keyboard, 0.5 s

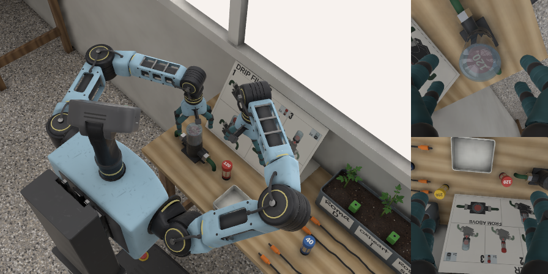R 129 1102 755, 0 100 0, -75 0 66, 112, tips 19 -66 131, 19 66 131, -19 66 131, -19 -66 131. L -34 1272 960, 0 100 0, -98 0 -18, 92, tips 19 54 131, 19 -54 131, -19 -54 131, -19 54 131. Base. Camera 1444, 0 82 58, 100 0 0

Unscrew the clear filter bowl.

L> f31 s5 e14 x39 thumb 0 -22 0 index 0 20 0 middle 0 20 0 ring 0 -20 0
